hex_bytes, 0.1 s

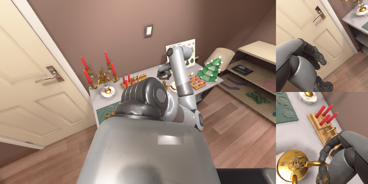R 191 466 514, 19 98 -9, -82 21 53, 0, tips 16 35 107, 24 53 109, 6 45 63, -14 43 56. L -467 278 -130, -2 100 1, 39 1 -92, 39, tips 17 -19 124, 26 -75 125, 6 -75 125, -13 -40 67. Base. Head -84 50. Camera 688, 0 77 64, 100 0 0

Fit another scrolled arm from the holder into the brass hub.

7FF803810800800800FFF80080080080080080080080080080080080080080080080080080096B800800800800800800800800800800800800800800800800800
